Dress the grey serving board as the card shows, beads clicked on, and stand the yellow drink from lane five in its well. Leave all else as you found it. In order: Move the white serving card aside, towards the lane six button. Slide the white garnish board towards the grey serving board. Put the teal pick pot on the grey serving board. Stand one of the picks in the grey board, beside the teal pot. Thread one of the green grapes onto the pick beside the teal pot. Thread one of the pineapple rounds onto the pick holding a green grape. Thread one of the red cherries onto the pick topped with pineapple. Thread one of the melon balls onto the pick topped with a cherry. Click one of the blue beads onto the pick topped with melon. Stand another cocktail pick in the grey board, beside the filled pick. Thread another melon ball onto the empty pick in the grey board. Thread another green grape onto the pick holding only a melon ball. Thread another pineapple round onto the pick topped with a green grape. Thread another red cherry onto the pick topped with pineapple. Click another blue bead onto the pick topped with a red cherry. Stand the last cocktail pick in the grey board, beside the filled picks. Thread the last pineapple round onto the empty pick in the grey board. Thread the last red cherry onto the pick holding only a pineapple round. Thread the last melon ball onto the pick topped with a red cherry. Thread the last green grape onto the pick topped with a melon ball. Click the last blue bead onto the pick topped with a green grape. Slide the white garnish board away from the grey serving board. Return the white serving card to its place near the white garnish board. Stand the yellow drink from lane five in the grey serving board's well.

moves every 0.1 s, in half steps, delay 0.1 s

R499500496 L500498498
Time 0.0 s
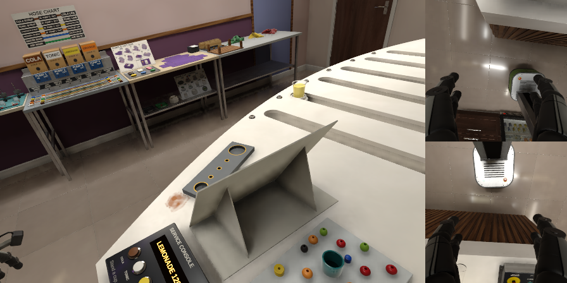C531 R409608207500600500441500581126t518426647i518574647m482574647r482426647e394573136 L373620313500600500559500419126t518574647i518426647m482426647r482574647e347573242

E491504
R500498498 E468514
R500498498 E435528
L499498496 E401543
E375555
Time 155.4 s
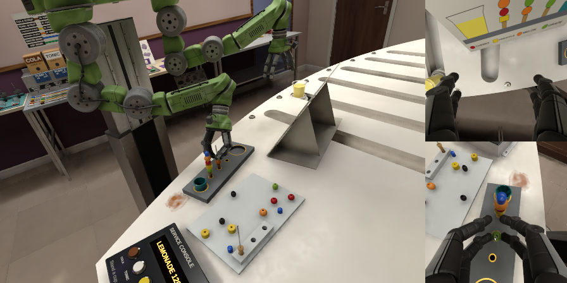C531 R485624428478584450409500541012t519486646i518514646m482515647r482485647e422573450 L564586524500600500422500438126t518574647i518426647m482426647r482574647e492551526

R497496500m500502497r500497497
Rm500504498r500496498
R497494500m500504500r500496500
R497488500m500506502r500495502
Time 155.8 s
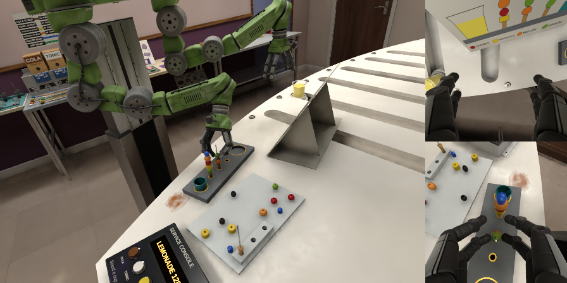C531 R485624428478584450409500541031t519476646i518523646m482518644r482482644e422573450 L564586524500600500422500438126t518574647i518426647m482426647r482574647e492551526

R497476500r500495502
R496454499m500504502r500496502
R497432494
R502420477
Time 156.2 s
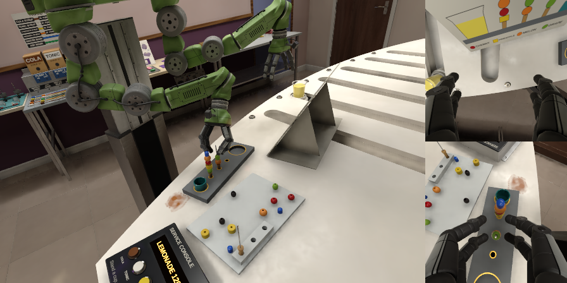C531 R485615428478584450409500541032t519476646i518524646m482523646r482476646e422567450 L564586524500600500422500438126t518574647i518426647m482426647r482574647e492551526

R505428453499502501500
R511458420
R510492398500504500500
R500516388
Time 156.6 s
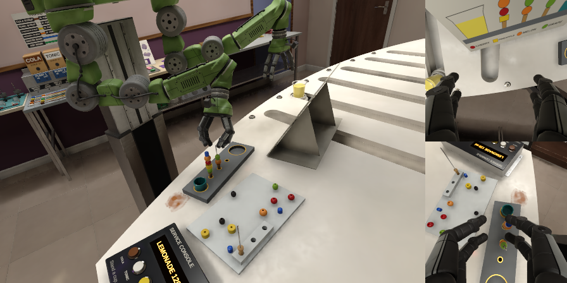C531 R487606417477584451409500542032t519476646i518524646m482524646r482476646e424562448 L564586524500600500422500438126t518574647i518426647m482426647r482574647e492551526

R487526387499502499500
R474534392499502499500
R467538394499502499500
R466540395499502499500
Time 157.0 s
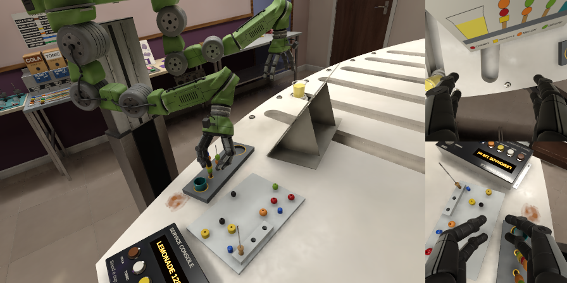C531 R484612391476584452410499544032t519476646i518524646m482524646r482476646e424569440 L564586524500600500422500438126t518574647i518426647m482426647r482574647e492551526

R466540395499504499500
R466540395
R467542397499502499500
R469542404499502499500
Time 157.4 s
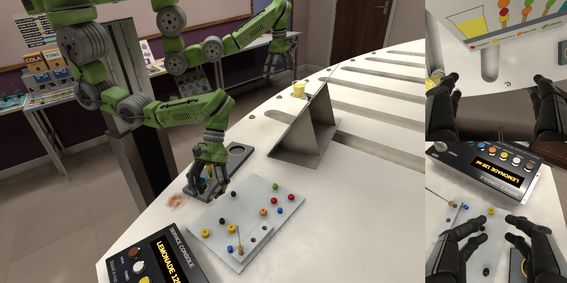C531 R477621370474584453412499547032t519476646i518524646m482524646r482476646e424574433 L564586524500600500422500438126t518574647i518426647m482426647r482574647e492551526

R474542416
R482544446
R489540474499500499500
R495524493
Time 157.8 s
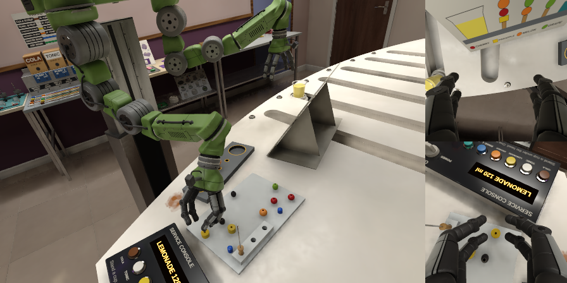C531 R474629357474584453412499548032t519476646i518524646m482524646r482476646e425577429 L564586524500600500422500438126t518574647i518426647m482426647r482574647e492551526

hold
R499500501
hold
R497504500
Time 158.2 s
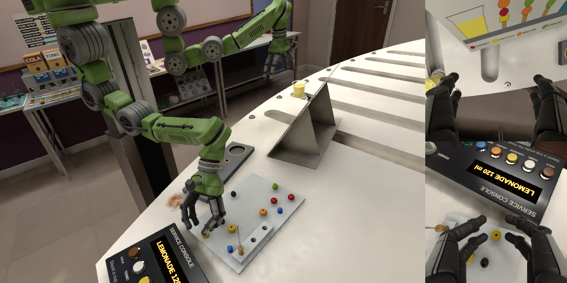C531 R474630357474584452412500548032t519476646i518524646m482524646r482476646e425578429 L564586524500600500422500438126t518574647i518426647m482426647r482574647e492551526

R496518499
R496530499
R497534500
R499526499
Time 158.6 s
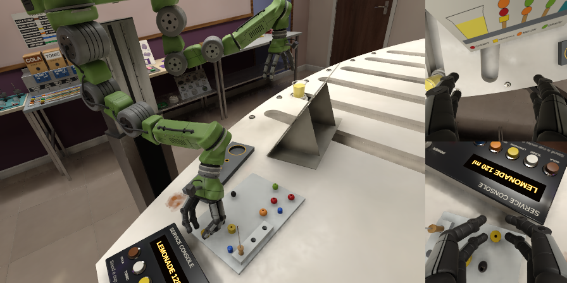C531 R474635357474584452412500548032t519476646i518524646m482524646r482476646e425579429 L564586524500600500422500438126t518574647i518426647m482426647r482574647e492551526

R497514500
hold
hold
hold
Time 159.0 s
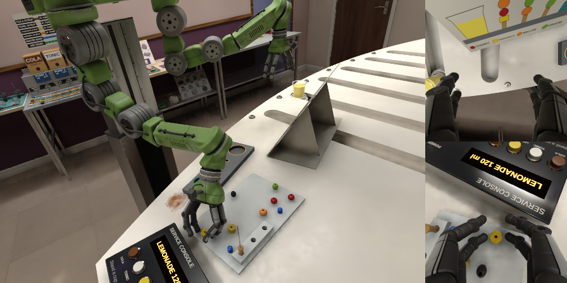C531 R474637357474584452412500548032t519476646i518524646m482524646r482476646e425580429 L564586524500600500422500438126t518574647i518426647m482426647r482574647e492551526

hold
R499500501t500503500i500497500m500497500r500503500
R499502501t500505500i500496500m500495500r500504500
R499502501i500496500r500504500
Rt500504500i500496500m500495500r500504500
Rt500503500i500496500r500504500
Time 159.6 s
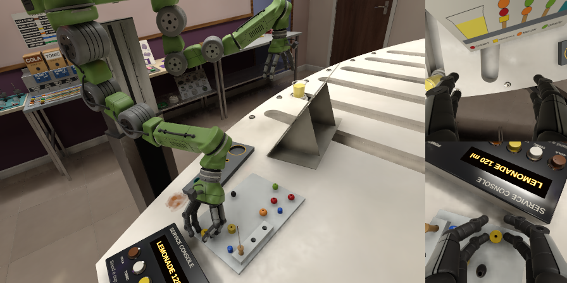C531 R474638357474584452412500547025t519480646i518521646m482520646r482479646e425580429 L564586524500600500422500438126t518574647i518426647m482426647r482574647e492551526

R497496500t500503499i500496499m500496499r500504499
R499476501t500506497i500491496m500490496r500510496
R499452507t500510496i500485494m500483493r500516493
R501438534499498499500t500509496m500483493r500517493
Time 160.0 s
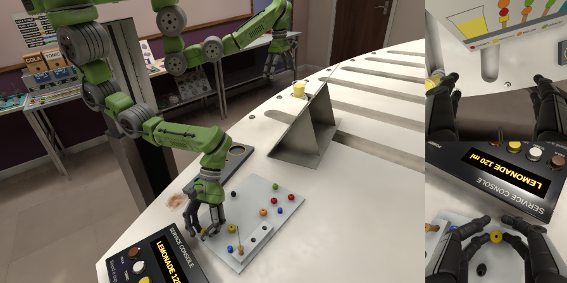C531 R474636357474584452412500548015t519485645i518515645m482518646r482482646e425580429 L564586524500600500422500438126t518574647i518426647m482426647r482574647e492551526

R504436564t500506498r500516494
R508440589500498500500t500502500i500497499m500484494
R511444597501498501500t500498501i500503501m500489496r500510496
R511448603501498501500t500492504i500511505m500499501r500501501
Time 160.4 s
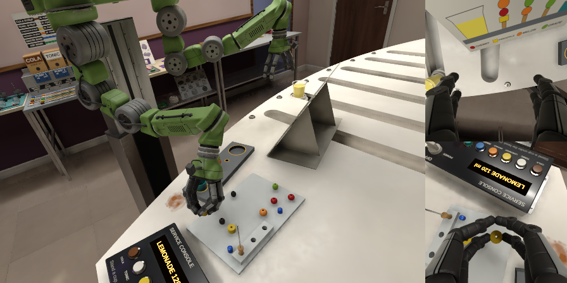C531 R475622371476584451411501546000t519492643i518505641m482517646r482483645e421576436 L564586524500600500422500438126t518574647i518426647m482426647r482574647e492551526

R511450600500498503500
R510450602500498503500r500502502
R510450602501498501500
R510456602501498501500m500497500r500504500
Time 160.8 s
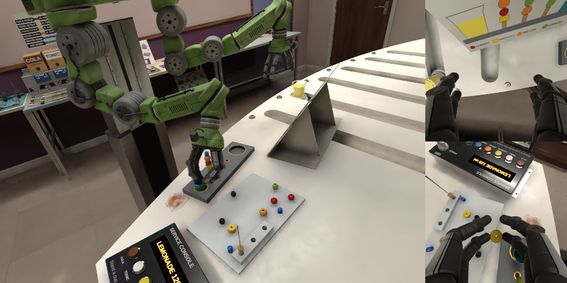C531 R478613389477583450410501544015t519484646i518515646m482518647r482481647e419572441 L564586524500600500422500438126t518574647i518426647m482426647r482574647e492551526

R510466599501498501500
R510478596501498501500m500496499r500504498
R508488589501498501500r500505498
R506496571501498501500m500495498
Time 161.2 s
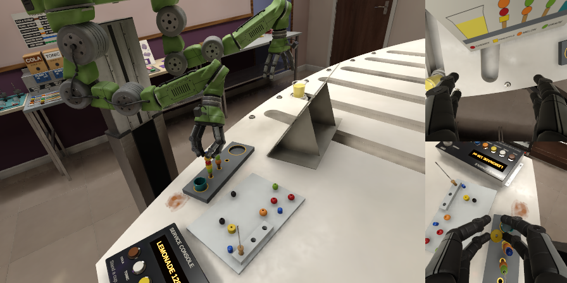C531 R481605412478584450409501542016t519484647i518516646m482518648r482482648e418565447 L564586524500600500422500438126t518574647i518426647m482426647r482574647e492551526

R505500551m500495498
R501500528r500505498
Rm500494498
Rr500506498
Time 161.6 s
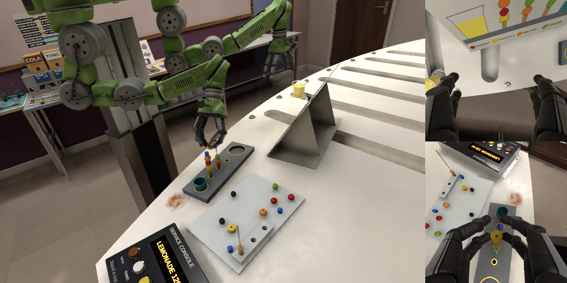C531 R482605421478583450409500541016t519484647i518516646m482518647r482482647e419563448 L564586524500600500422500438126t518574647i518426647m482426647r482574647e492551526

Rr500506498
Rm500493498
R500500506m500493497
R506500520
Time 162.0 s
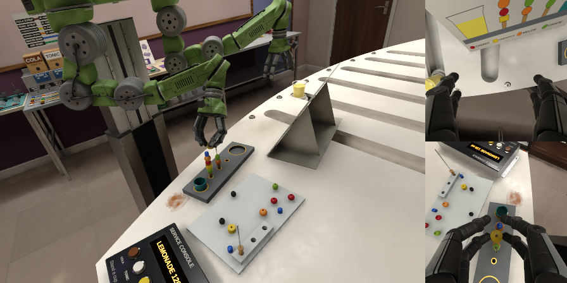C531 R482605421478584450409500541016t519484647i518516646m482518647r482482647e419563448 L564586524500600500422500438126t518574647i518426647m482426647r482574647e492551526

R511502532m500493497r500507497
R514504535m500493497
R511504526
R505506515m500492498
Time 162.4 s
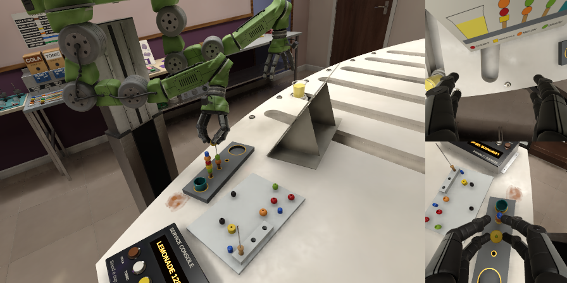C531 R485606427478583450409500541016t519484647i518516646m482518646r482482647e423562450 L564586524500600500422500438126t518574647i518426647m482426647r482574647e492551526

R499510504r500508498
R497516500
R497524500m500491498
R497538500r500509497
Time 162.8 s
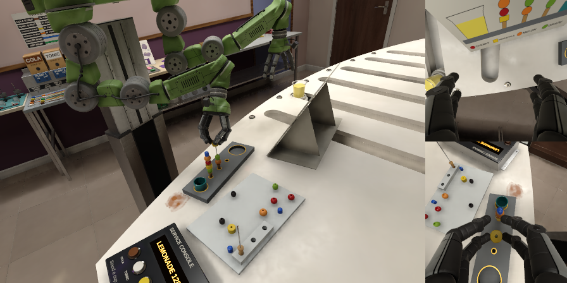C531 R485609428478584450409500541016t519484647i518516646m482518647r482482647e423563450 L564586524500600500422500438126t518574647i518426647m482426647r482574647e492551526

R497546500m500491497
R497544500e499522499
R497530500
R496516499m500491497r500510497
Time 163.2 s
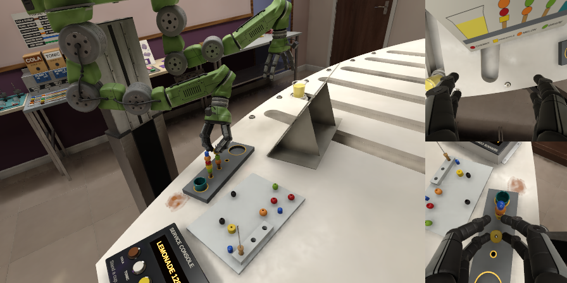C531 R486618428477584450409500541016t519484647i518516646m482517647r482482647e423569450 L564586524500600500422500438126t518574647i518426647m482426647r482574647e492551526

hold
Rm500490497
R497498500
Rm500490496r500511496
Rt500498500i500502500m500492496r500509496
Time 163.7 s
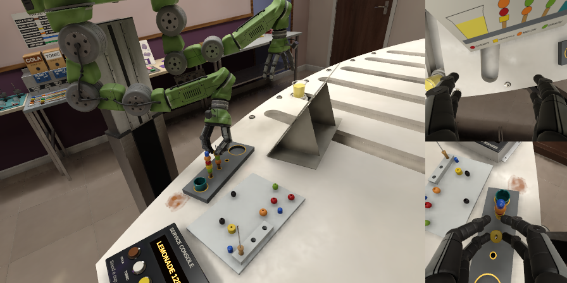C531 R485619428478584450409500541016t519484647i518516646m482517647r482482647e423570450 L564586524500600500422500438126t518574647i518426647m482426647r482574647e492551526

Rt500493500i500508501m500498497r500503497
R497496500t500490500i500510500m500502497r500499497
Ri500508500m500503498r500497498
R497494500t500496500m500504499r500496499
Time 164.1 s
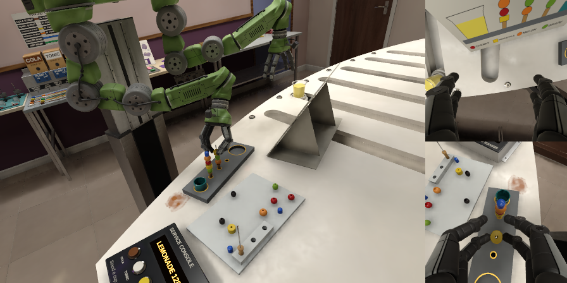C531 R486618428478584450409500541034t519475647i518524646m482519644r482481644e423569450 L564586524500600500422500438126t518574647i518426647m482426647r482574647e492551526

R496490499m500504500r500495500
R496482499m500505502r500495502
R499462499m500504502r500496502
R500440497r500497502
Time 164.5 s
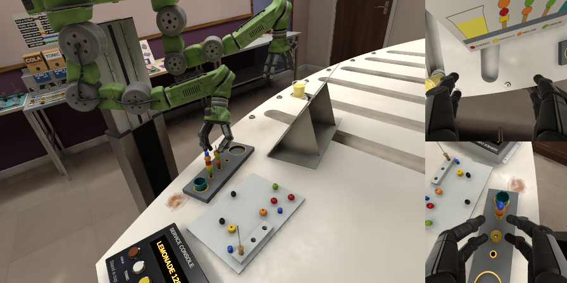C531 R485614428478584450409500541036t519474647i518526646m482525646r482476646e423567450 L564586524500600500422500438126t518574647i518426647m482426647r482574647e492551526

R519440477500494500500
R542458449500486500500
R562482427500480500500
R570502421500478500500
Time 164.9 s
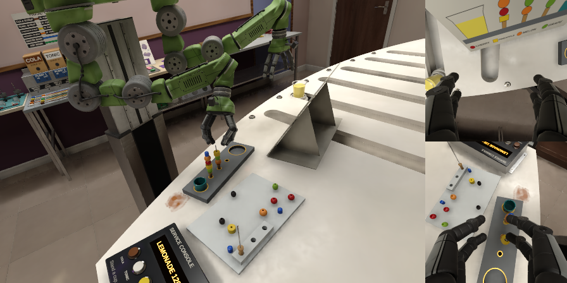C531 R493606420482584449406500534036t519474647i518526646m482526646r482474647e428563448 L564586524500600500422500438126t518574647i518426647m482426647r482574647e492551526

R572522419500476500500
R568534421500476497500
R566542422500476497500
R565544424498478496500
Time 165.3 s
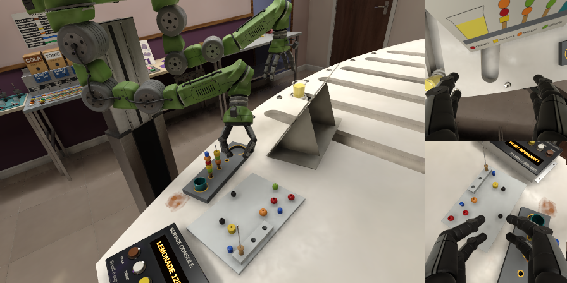C531 R509612403489584447402498518036t519474647i518526646m482526646r482474647e439568443 L564586524500600500422500438126t518574647i518426647m482426647r482574647e492551526

R566546425498478496500
R566546425501476496500
R562548430501476496500
R555548437498478496500
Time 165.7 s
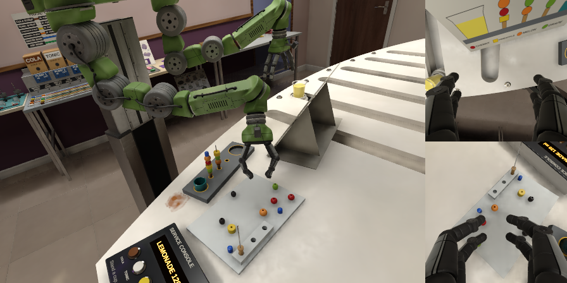C531 R521620389496584446400498505036t519474647i518526646m482526646r482474647e446569438 L564586524500600500422500438126t518574647i518426647m482426647r482574647e492551526

R538548456498484496500
R519542477
R504528493
R499510499
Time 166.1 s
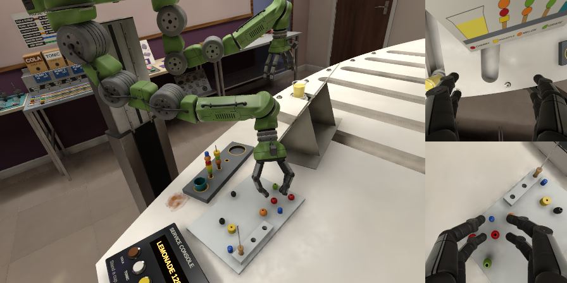C531 R529630381501584445400499497036t519474647i518526646m482526646r482474647e453569433 L564586524500600500422500438126t518574647i518426647m482426647r482574647e491551526

R497502500
R497500500
Rt500502500i500499500m500499500r500502500
R499512499i500498500m500498500
